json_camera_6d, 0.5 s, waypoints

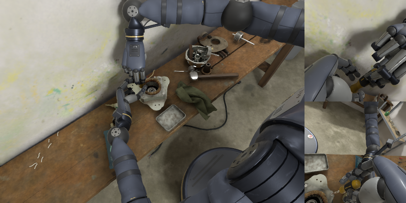R -42 -90 753, 2 51 86, -3 86 -51, 15, tips 15 32 124, 23 62 125, 6 62 125, -10 42 56, -22 42 51. L -47 -66 790, 71 -57 41, 70 61 -37, 29, tips 14 -25 124, 23 -69 125, 6 -69 125, -10 -40 63, -21 -39 58. Base. Camera 783, -3 -53 -85
{"right": {"position": [-0.042, -0.090, 0.753], "rotation": [0.999, 0.017, -0.028, -0.028, 0.861, -0.508], "gripper": 0.015, "thumb": [0.015, 0.032, 0.124], "index": [0.023, 0.062, 0.125], "middle": [0.006, 0.062, 0.125], "ring": [-0.010, 0.042, 0.056], "little": [-0.022, 0.042, 0.051]}, "left": {"position": [-0.047, -0.066, 0.790], "rotation": [0.040, -0.549, -0.835, 0.700, 0.611, -0.369], "gripper": 0.029, "thumb": [0.014, -0.025, 0.124], "index": [0.023, -0.069, 0.125], "middle": [0.006, -0.069, 0.125], "ring": [-0.010, -0.040, 0.063], "little": [-0.021, -0.039, 0.058]}, "base": [0.000, 0.000, 0.000]}

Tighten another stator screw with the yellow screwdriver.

{"right": {"position": [-0.042, -0.090, 0.754], "rotation": [0.962, 0.229, -0.148, -0.272, 0.833, -0.482], "gripper": 0.000, "thumb": [0.016, 0.042, 0.121], "index": [0.023, 0.057, 0.124], "middle": [0.006, 0.056, 0.123], "ring": [-0.011, 0.043, 0.056], "little": [-0.021, 0.041, 0.051]}, "left": {"position": [-0.047, -0.066, 0.790], "rotation": [0.040, -0.549, -0.835, 0.700, 0.611, -0.369], "gripper": 0.029, "thumb": [0.014, -0.025, 0.124], "index": [0.023, -0.068, 0.125], "middle": [0.006, -0.069, 0.125], "ring": [-0.010, -0.040, 0.065], "little": [-0.021, -0.039, 0.059]}, "base": [0.000, 0.000, 0.000]}
